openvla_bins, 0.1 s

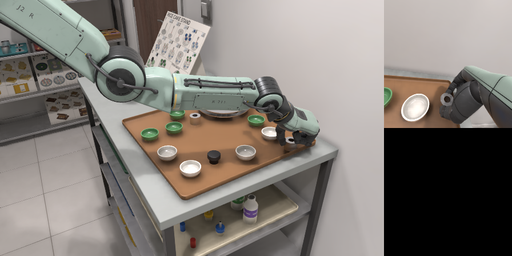R 303 37 949, 2 63 78, 99 -11 6, 16, tips 19 31 148, 21 80 150, 8 52 84, -13 49 75. Base. Camera 562, -3 -86 -51

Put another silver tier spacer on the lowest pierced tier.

127 122 125 128 128 128 3 128 128 128 128 128 128 128 128 126 128 128 127 128 128 128
